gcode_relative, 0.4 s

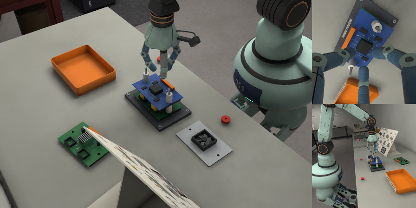R 391 -2 152, 0 1 -100, 99 13 1, 31, tips 0 -23 147, 20 12 146, -21 11 147. Base. Camera 751 629 732, -34 -63 -70, -88 48 0

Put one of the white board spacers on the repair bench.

G91 G1 X11.8 Y-61.8 Z-19.1 A0.0 B0.0 C0.0 S30.9
